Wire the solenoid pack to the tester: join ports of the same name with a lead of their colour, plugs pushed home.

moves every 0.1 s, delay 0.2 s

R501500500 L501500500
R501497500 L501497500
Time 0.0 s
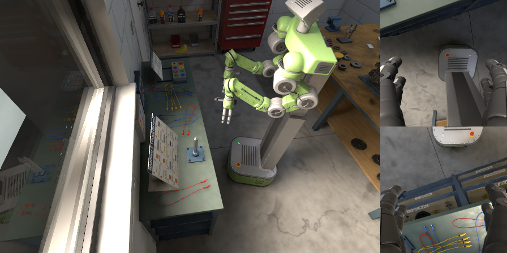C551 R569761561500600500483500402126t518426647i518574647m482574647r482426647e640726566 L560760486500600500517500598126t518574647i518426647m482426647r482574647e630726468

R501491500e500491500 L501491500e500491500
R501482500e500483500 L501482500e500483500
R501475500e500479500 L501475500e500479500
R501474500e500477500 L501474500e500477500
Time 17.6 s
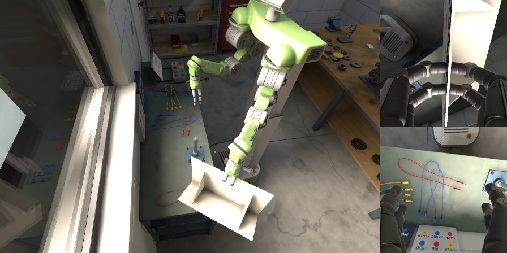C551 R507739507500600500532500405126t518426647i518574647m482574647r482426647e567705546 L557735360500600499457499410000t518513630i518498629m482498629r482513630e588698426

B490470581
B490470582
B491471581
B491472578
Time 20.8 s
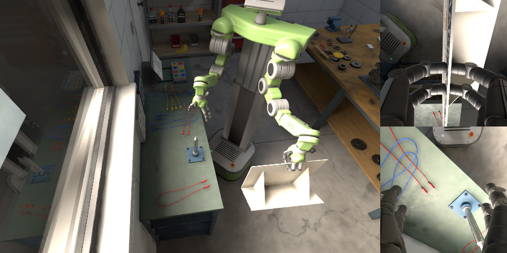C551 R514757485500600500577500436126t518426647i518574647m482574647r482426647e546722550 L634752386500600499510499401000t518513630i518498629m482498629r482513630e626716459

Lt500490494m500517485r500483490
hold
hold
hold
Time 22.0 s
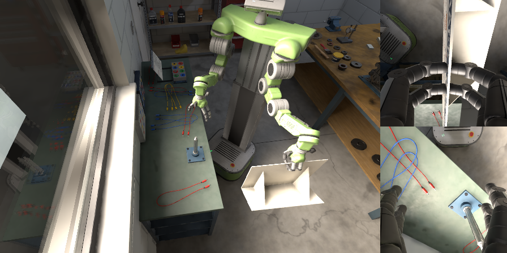C551 R514757485500600500577500436126t518426647i518574647m482574647r482426647e546722550 L634752386500600499510499401000t518513630i518498629m482498629r482513630e626716459

R489504507500503500500t500511500i500489500m500489500r500511500
R479509510500506500500t500511500i500489500m500489500r500511500
R471513514500508500500t500509499i500489499m500489499r500511499
R461517518500511500500t500506500i500489500m500489500r500511500
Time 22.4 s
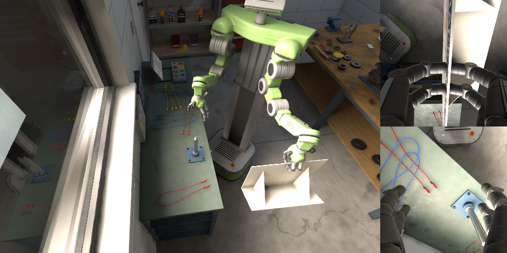C551 R510758487500600500574500433111t518436647i518563647m482563647r482437647e546723550 L634752386500600499510499401000t518513630i518498629m482498629r482513630e626716459

R455519521500513500500t500505500i500489500m500489500r500511500e494509495
R451521522500514501500t500506500i500488500m500488500r500512500
R450522523500514501500t500507500i500489497m500489497r500511497
R449522523500514501500t500508500i500489492m500489492r500511492
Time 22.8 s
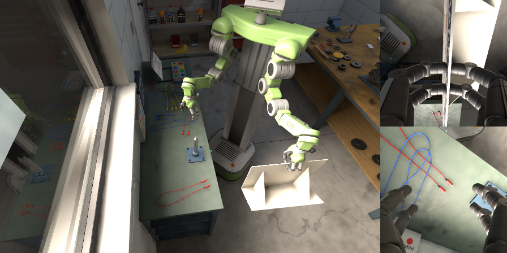C551 R493766495501600500561500421089t518445647i518550647m482550647r482450647e543728547 L634752386500600499510499401000t518513630i518498629m482498629r482513630e626715459

R450521523500514501500t500508500i500487486m500487486r500513486
R450521522500514501500t500509497i500488487m500488487r500512487
R450521523500514501500t500509493i500489492m500489492r500511492
R449522523500514501500t500509490i500490497m500490497r500510497e472506494
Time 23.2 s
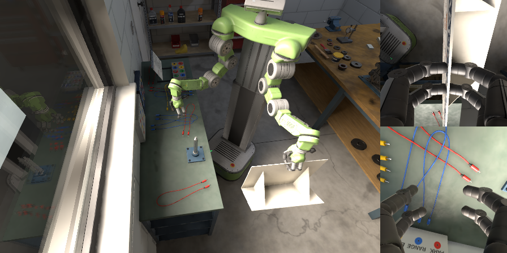C551 R472775503501600500545500410061t518455646i518532634m482532634r482468634e534733543 L634752386500600499510499401000t518513630i518498629m482498629r482513630e626715459

R450522523500515502500t500512487i500494499m500494499r500506499
R450521522500515502500t500511491i500495500m500495500r500505500
R452520521500514501500t500508495i500495500m500495500r500505500
R458518519500512501500t500506499
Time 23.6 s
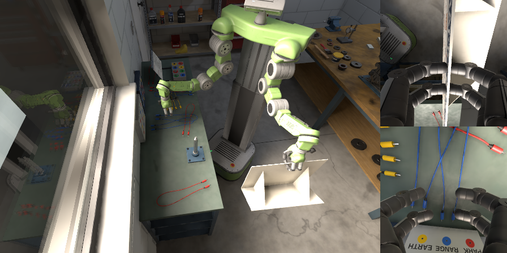C551 R451785512501600500525500403037t518470632i518523631m482523631r482477631e521735541 L634752386500600499510499401000t518513630i518498629m482498629r482513630e626716459

R465515516500510501500t500505500
R475510511500507502500t500507500
R485506507500504502500t500506498i500493497m500493497r500507497
R494502504500502501500t500501500i500499500m500499500r500501500
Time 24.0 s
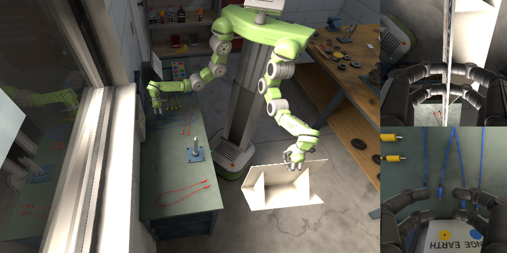C551 R436791519501600500511500401026t518478631i518520631m482520631r482480631e509735541 L633752386500600499510499401000t518513630i518498629m482498629r482513630e626716459

Rt500502499i500495498m500495498r500505498
R500499500t500500501i500503501m500503501r500497501
hold
R500500500
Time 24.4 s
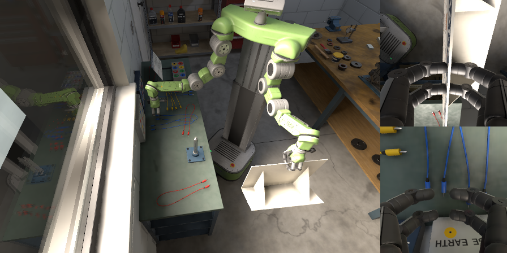C551 R435792520500600500509500400019t518481630i518516629m482516629r482484629e508734541 L634752386500600499510499401000t518513630i518498629m482498629r482513630e626716459

R502504500
R505511500
R509522500500501501500
R511529500500502501500
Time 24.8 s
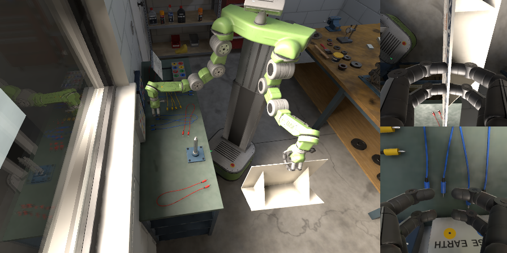C551 R435794519500600500509500400022t518481631i518519630m482519630r482481630e509735541 L633752386500600499510499401000t518513630i518498629m482498629r482513630e626716459

R511531500
R508528500499502500500
R505523499
R502518499
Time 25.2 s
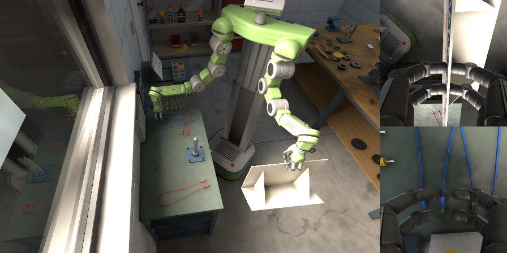C551 R439806519500600500507500400022t518481631i518519630m482519630r482481630e513740541 L634752386500600499510499401000t518513630i518498629m482498629r482513630e626716459

R501512497
R501508495
R501505495
R501504496
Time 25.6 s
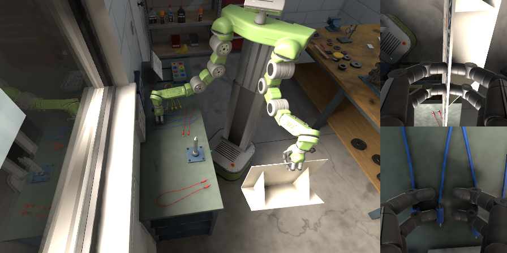C551 R439812517500600500506500400022t518481631i518519630m482519630r482481630e513741541 L633752386500600499510499401000t518513630i518498629m482498629r482513630e626716459

R501503497
R501503499
hold
hold
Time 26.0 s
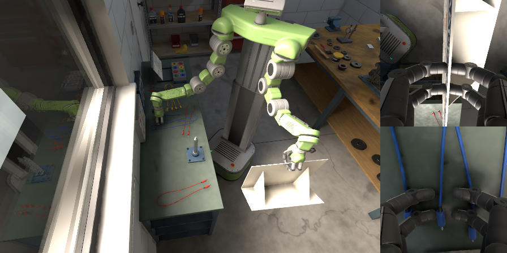C551 R440813516500600500506500400022t518481630i518519630m482519630r482481630e512741540 L634752386500600499510499401000t518513630i518498629m482498629r482513630e626716459

R500502501500500500500
Rt500502501i500500501m500499501
Rt500506501i500496501m500496501r500504501
Rm500495500
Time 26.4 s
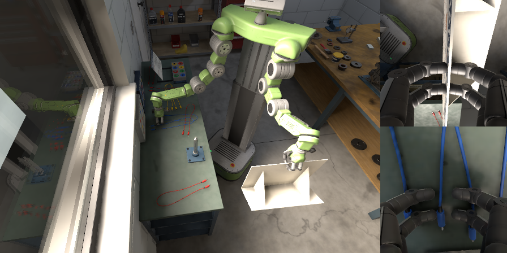C551 R440813516500600500506500400020t518482630i518519630m482518630r482481630e512741540 L634752386500600499510499401000t518513630i518498629m482498629r482513630e626716459

Ri500495500m500495500r500505500
Rt500502500i500495500m500495500r500505500
Rt500502500i500495500m500495500r500505500
Rt500502500i500496500m500495500r500502500
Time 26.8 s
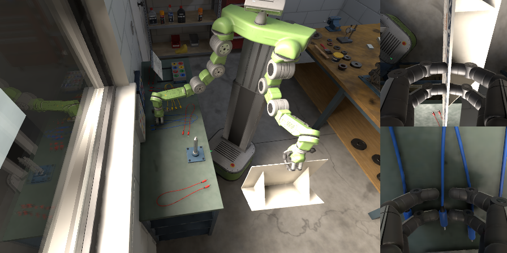C551 R439813516499600500506500400010t518487630i518513630m482513630r482486630e512741540 L634752386500600499510499401000t518513630i518498629m482498629r482513630e626716459

Rt500503500i500496500m500501500r500499500
Rt500503500i500496500
Rt500503500i500496500
Rt500503501i500496501
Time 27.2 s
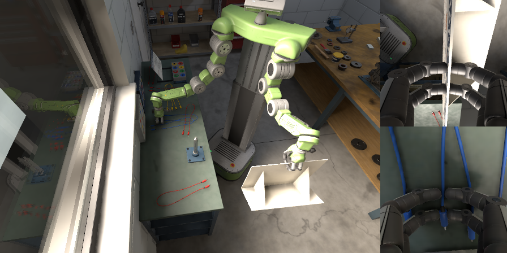C551 R439813515499600500506500400002t518491630i518508630m482512630r482486630e512741540 L634752386500600499510499401000t518513630i518498629m482498629r482513630e626716459

Rt500503500i500496500
Rt500504500i500495500
Rt500500499i500498499m500498499r500502499
Rt500509493i500485490m500485491r500515491
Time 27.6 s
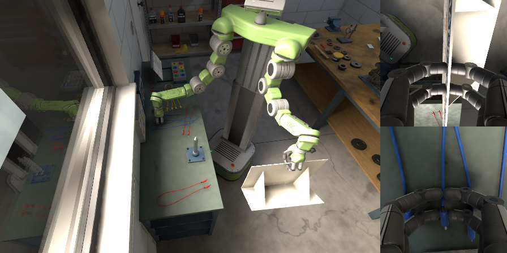C551 R439813515500600500506500400000t518492631i518507631m482513630r482486630e512741540 L634752386500600499510499401000t518513630i518498629m482498629r482513630e626716459

Rt500517487i500474479m500474481r500526481
Rt500521483i500469472m500470475r500530475
Ri500470473m500472477r500529477
Rm500472477
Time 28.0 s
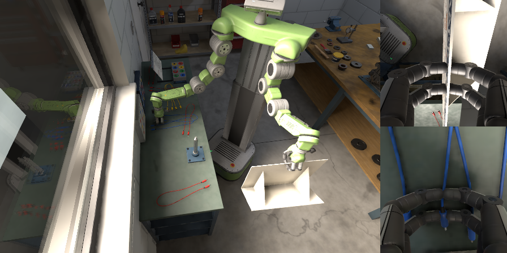C551 R439813515500600500506500400000t518494629i518506629m482510628r482489628e512741540 L634752386500600499510499401000t518513630i518498629m482498629r482513630e626716459

Ri500470474
hold
hold
R501499502r500529478
R501496501m500471477
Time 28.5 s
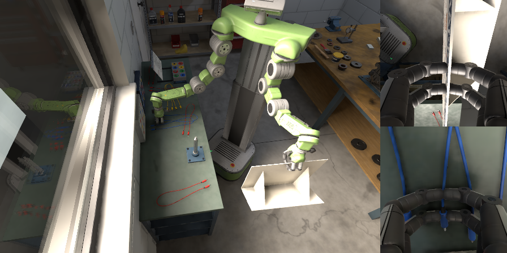C551 R440813516500600500506500400000t518494629i518505629m482510628r482489628e512741540 L634752386500600499510499401000t518513630i518498629m482498629r482513630e626716459

R501490501500500502500t500520484i500470473
R502483500500500504500
R505476499499499508500t500520483r500530477
R507467497499498513500
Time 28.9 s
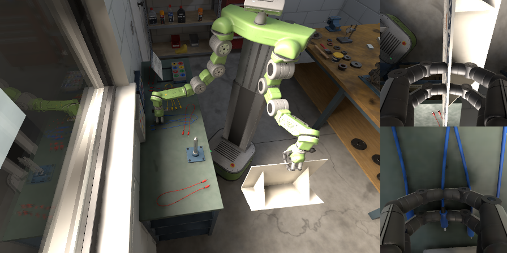C551 R440810516497600500506500400000t518494630i518505630m482510628r482489628e515741541 L633752386500600499510499401000t518513630i518498629m482498629r482513630e626716459

R510459496499498518500
R513452494498498523500
R515448494498498528500
R516445493497498530500
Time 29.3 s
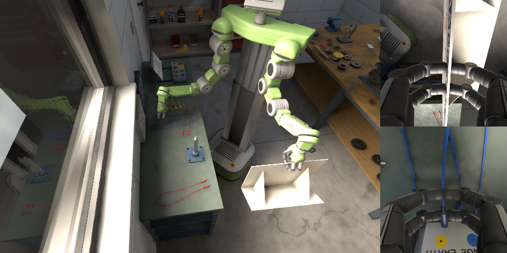C551 R443794514473596498509500400000t518494630i518505630m482510628r482489628e530744545 L634752386500600499510499401000t518513630i518498629m482498629r482513630e626716459

R516443493497500530500
R515441492497503529500
R513440492498506527500
R512439492499509524500
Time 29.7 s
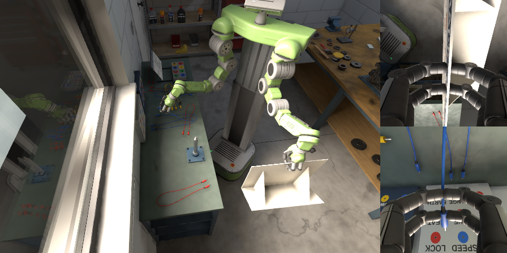C551 R448770510437577495509500400000t518494630i518505630m482510628r482489628e549746553 L634752386500600499510499401000t518513630i518498629m482498629r482513630e626716459

R511437492500512521500
R511436493500514519500
R510435493501516518500
R510435493502517517500
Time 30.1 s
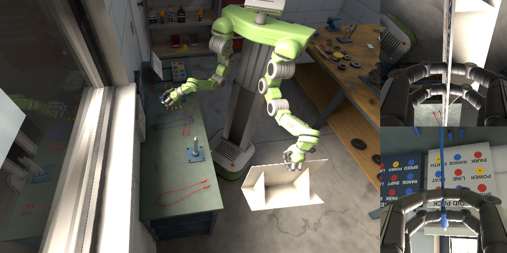C551 R453744507416554506493500400000t518494630i518505630m482510628r482489628e550745556 L634752386500600499510499401000t518513630i518498629m482498629r482513630e626716459

R510434493503516515500
R509434493503514513500
R508434494503511511500
R507434496503509508500
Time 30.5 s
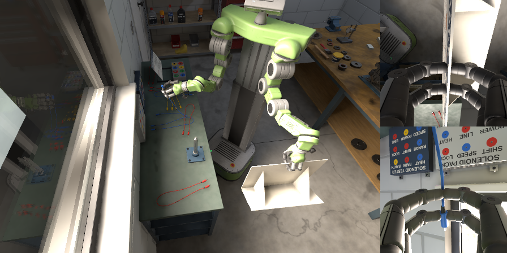C551 R456717504410535526472500404000t518494630i518505630m482510628r482489628e542740543 L634752386500600499510499401000t518513630i518498629m482498629r482513630e626716459

R506434497502506505500
R505433498501504504500
R504433499
R504433499
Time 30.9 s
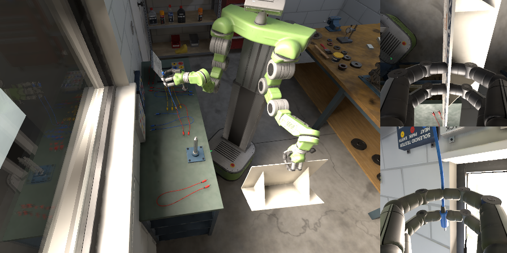C551 R459690502410526536463500407000t518494630i518505630m482510628r482489628e536731527 L634752386500600499510499401000t518513630i518498629m482498629r482513630e626716459

R504433499
R504433500
R504437500
R504442500
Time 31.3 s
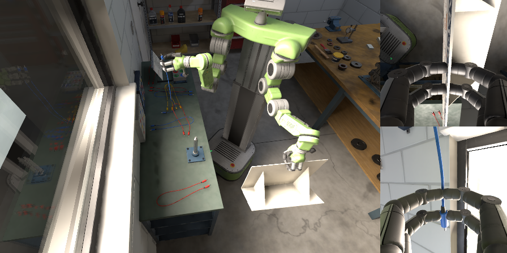C551 R461662501411526536462500407000t518494630i518505630m482510628r482489628e530714512 L634752386500600499510499401000t518513630i518498629m482498629r482513630e626716459

R503451500
R502460501
R502472502
R501481502
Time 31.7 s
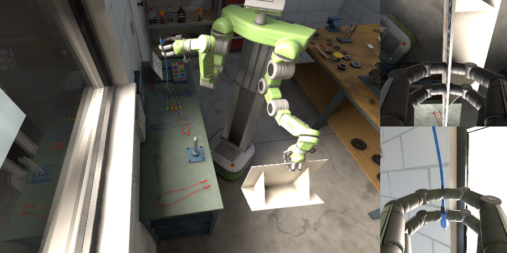C551 R462640500411526537462500407000t518494630i518505630m482510628r482489628e528697502 L634752386500600499510499401000t518513630i518498629m482498629r482513630e626716459

R500490502e502490504 Le500501499
R500496502
hold
hold
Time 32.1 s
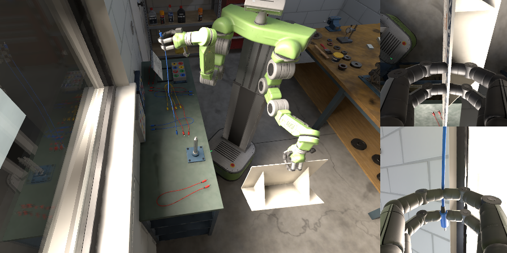C551 R463636500410526536462500407000t518494630i518505630m482510628r482489628e528692502 L634752386500600499510499401000t518513630i518498629m482498629r482513630e626716459

hold
hold
hold
R499500504
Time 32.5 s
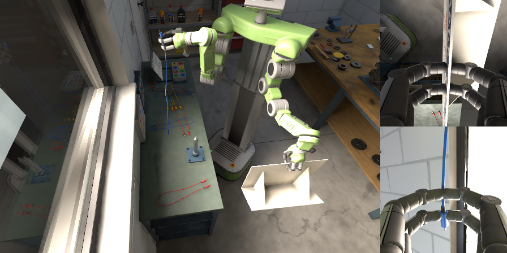C551 R463636500410525536463500407000t518494630i518505630m482510628r482489628e528692502 L634752386500600499510499401000t518513630i518498629m482498629r482513630e626716459

hold
hold
hold
hold
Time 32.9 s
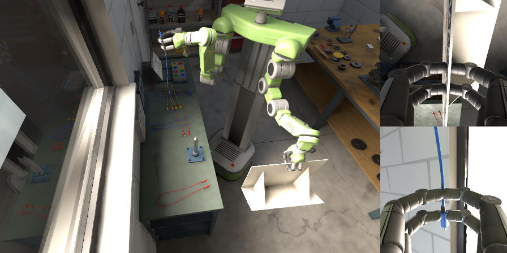C551 R462636501410525536463500407000t518494630i518505630m482510628r482489628e528692503 L634752386500600499510499401000t518513630i518498629m482498629r482513630e626716459

hold
hold
hold
hold
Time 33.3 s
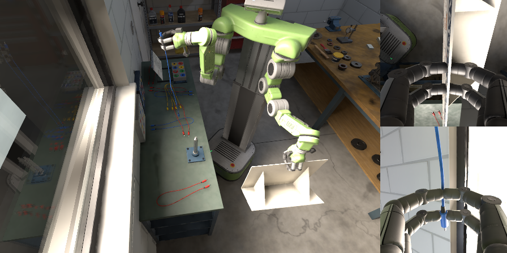C551 R462636501410525536463500407000t518494630i518505630m482510628r482489628e528692503 L634752386500600499510499401000t518513630i518498629m482498629r482513630e626716459

Lt500490493
hold
hold
hold
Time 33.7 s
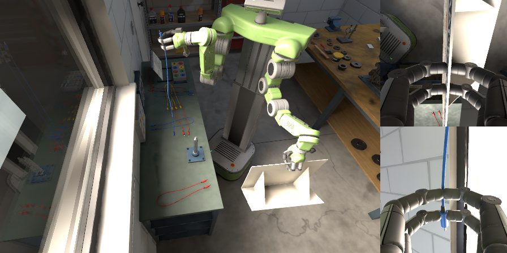C551 R462636501410525536463500407000t518494630i518505630m482510628r482489628e528692503 L634752386500600499510499401000t518513629i518498629m482498629r482513630e626716459

hold
hold
hold
hold
